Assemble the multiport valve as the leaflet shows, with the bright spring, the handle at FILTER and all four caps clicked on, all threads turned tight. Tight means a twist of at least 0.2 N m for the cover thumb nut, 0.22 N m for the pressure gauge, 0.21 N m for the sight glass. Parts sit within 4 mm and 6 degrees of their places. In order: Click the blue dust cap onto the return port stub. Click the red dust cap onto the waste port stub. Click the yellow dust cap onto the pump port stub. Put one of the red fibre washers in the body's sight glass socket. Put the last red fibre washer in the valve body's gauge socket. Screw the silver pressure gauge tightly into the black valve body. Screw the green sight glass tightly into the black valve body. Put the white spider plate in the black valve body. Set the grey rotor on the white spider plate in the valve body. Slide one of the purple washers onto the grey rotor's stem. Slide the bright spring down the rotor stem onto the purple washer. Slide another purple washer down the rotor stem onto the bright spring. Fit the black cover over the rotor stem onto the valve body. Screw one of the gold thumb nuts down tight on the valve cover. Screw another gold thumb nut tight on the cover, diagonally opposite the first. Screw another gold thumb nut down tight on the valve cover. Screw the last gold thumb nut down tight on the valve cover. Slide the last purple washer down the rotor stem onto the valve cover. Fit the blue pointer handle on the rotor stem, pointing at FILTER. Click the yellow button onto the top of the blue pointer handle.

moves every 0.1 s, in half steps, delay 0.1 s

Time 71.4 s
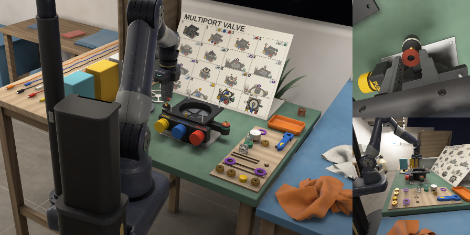C528 R499690641500600499555501584027e482587572

hold
hold
hold
R500500500
hold
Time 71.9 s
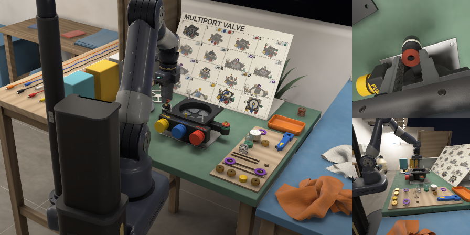C528 R499691641500600499555500584027e483587573

R500504500
R502508499
R502514499
R501516497
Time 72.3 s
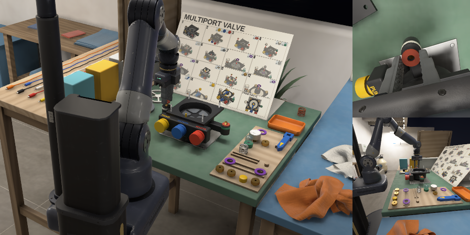C528 R499692641500600499555501584027e483588574

R499516498
R499514498
R501510497
hold
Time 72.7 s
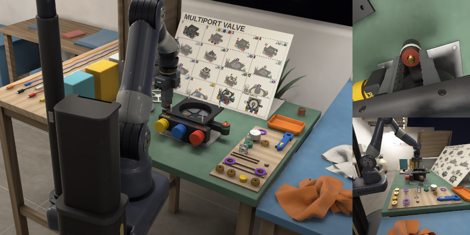C528 R499696641500600499555501584027e483588575

hold
hold
R502500499500500500510
hold
hold
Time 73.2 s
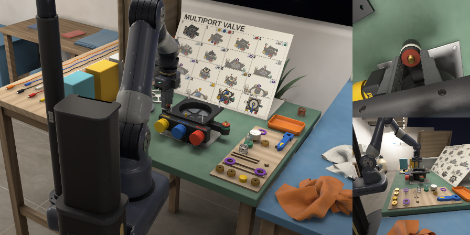C528 R499696641500600499555501584034e483589575

R499498498
R499492498
R499480498
R499466498
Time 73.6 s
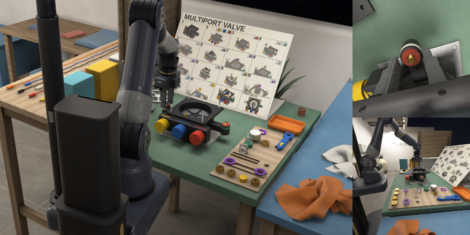C528 R499695641500600499555501584037e483588575

R499456498
R499458498
R501470497
R501484497
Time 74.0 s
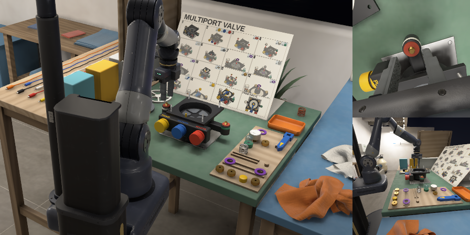C528 R499687641500600500555500584037e482586571

hold
R500498500
hold
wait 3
R503500497
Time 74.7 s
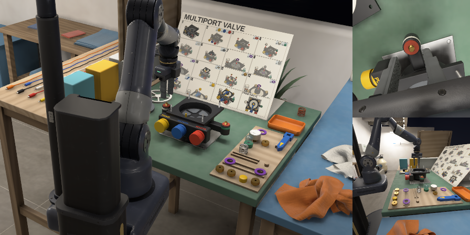C528 R499686641500600499555501584037e482586571

hold
hold
hold
R505486496500498500523
R514470493500494500500
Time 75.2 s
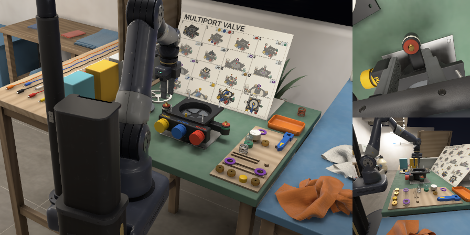C528 R499686641500600499554501584037e482586570

R543460484502486499500
R575460472502478499500
R597472462500476500500
R608484458500476500500
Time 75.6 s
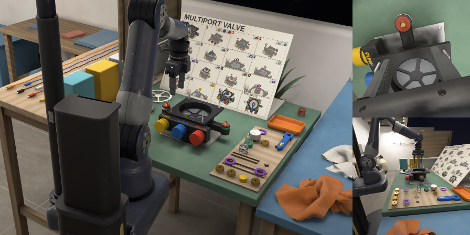C528 R511678636500600500544500590060e484584566

R612494457500476500500
R614500456499476498500
R616504455499476498500
R612504457499476498500
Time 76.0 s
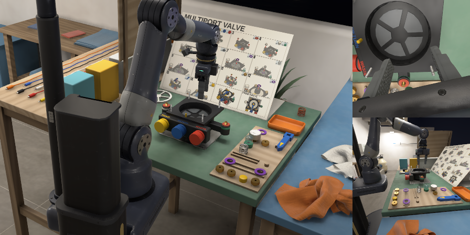C528 R535677627500600500526500596060e492585563

R612504457499476498500
R612504457500476500500
R610512457500476500500
R609520455499476498500
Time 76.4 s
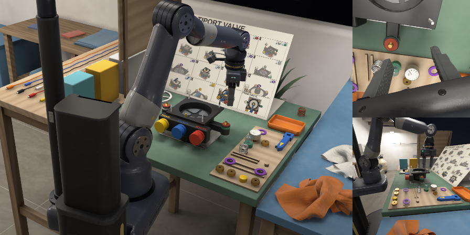C528 R559678618499600500509500600060e502588563

R598536460499476498500
R582550468499478498500
R554556480499484498500
R528554490499490498500
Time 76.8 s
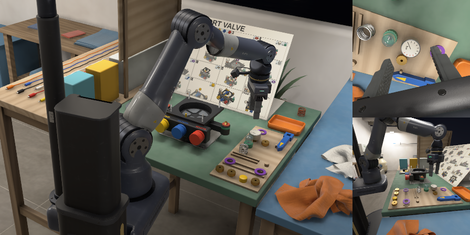C528 R579686610499600500492500600060e516595564

R511540494
R503526497502498499500
hold
R498502501
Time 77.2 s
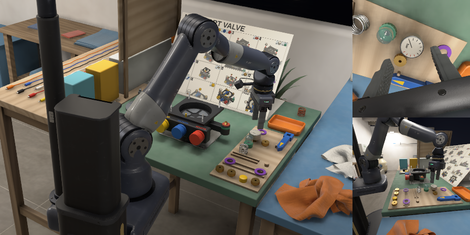C528 R582694609500600500488500599060e520598566

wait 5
R497498499
hold
hold
hold
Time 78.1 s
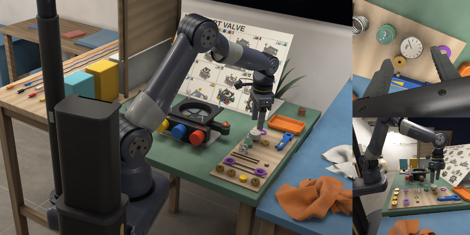C528 R581694609500600500488500599060e520598566

R497510499500500500495
R497524499
R498538501
R500542500
R499538498
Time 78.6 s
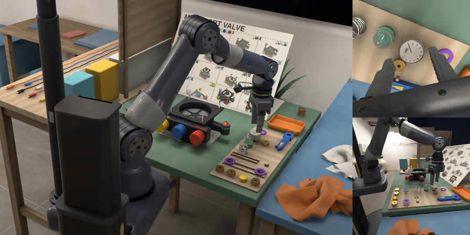C528 R581699609500600500488500599055e522600567

R497532499
R498522501
R499514498
R499506498
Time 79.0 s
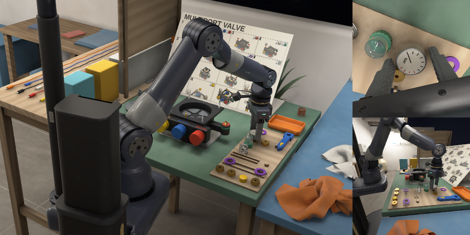C528 R581707609500600500488500599055e524602569

hold
R497498499500500500495
hold
R499498498500500500495
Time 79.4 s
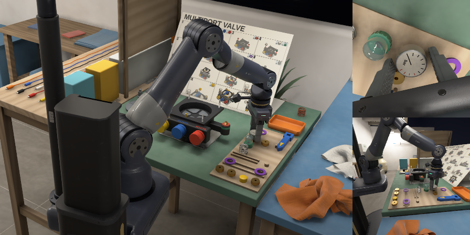C528 R581707609500600500488500599050e524603569

hold
R500498500500500500495
hold
R500500500499500498495
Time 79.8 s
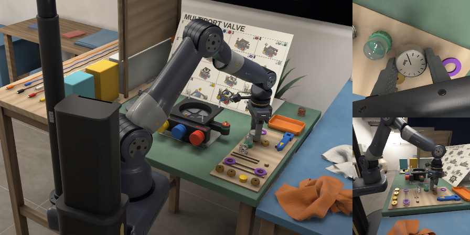C528 R581707609500600500488500599043e524603569

hold
R499500498500500500495
R499500498500500500504
hold
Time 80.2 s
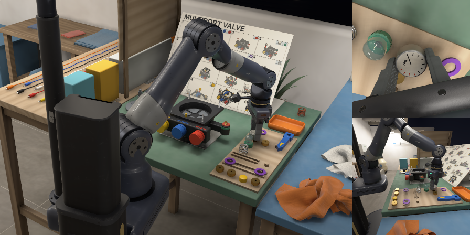C528 R581707609500600500488500599043e524603569

R499496498
R497482499
R498464501500498500500
R492434503500494500500
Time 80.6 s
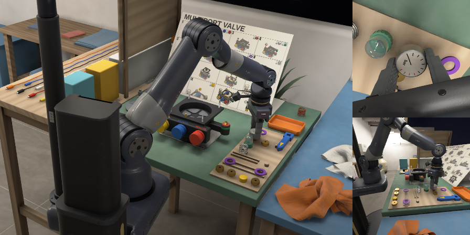C528 R581705609500600499488501599043e524602569

R481408507500490500500
R457400516500482500500
R432408523501474502500
R407428532501468502500
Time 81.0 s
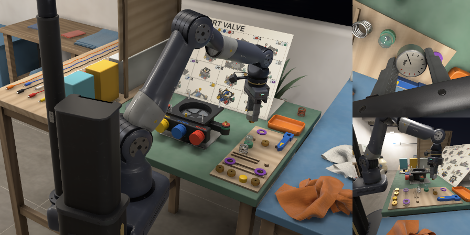C528 R575686612500600500477501597043e516595565

R393452539500466500500
R386472544500466500500
R382484544501466502500
R380490544501464502500
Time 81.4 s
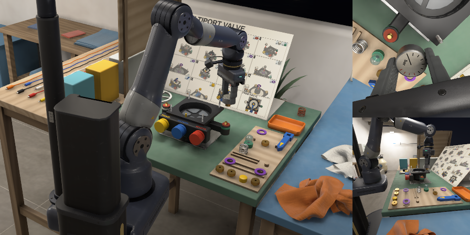C528 R551677621501600500454501589043e501587563

R382490544501464502500
R382490544501466502500
R380492544500466500500
R382496545500464500500
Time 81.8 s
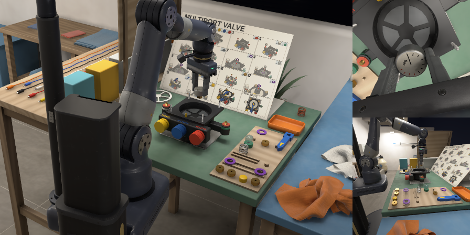C528 R526675631501600500432501573043e490584563

R386504542501464502500
R401520537501466502500
R423534528501472502500
R453540517501480502500
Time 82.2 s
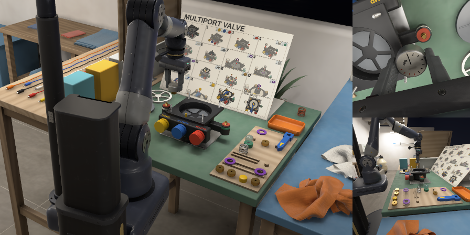C528 R503678639501600500415501553043e483584566

R481540507501488502500
R496532501
R500522500
R499512498
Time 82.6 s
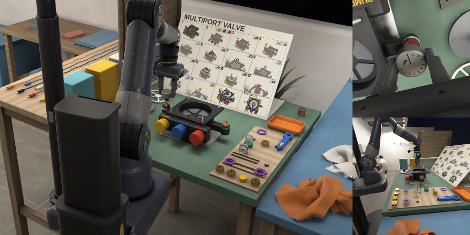C528 R499686641500600500411500546043e482586570

hold
R501498497
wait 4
R501498497
hold
hold
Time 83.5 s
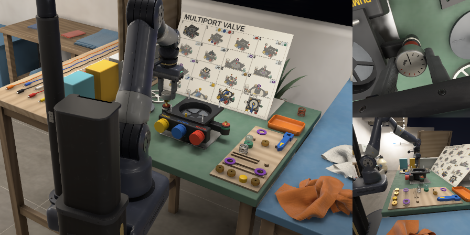C528 R499687641500600500411500547043e482586571

hold
R501506497
R501514497
R501516497
R499512498
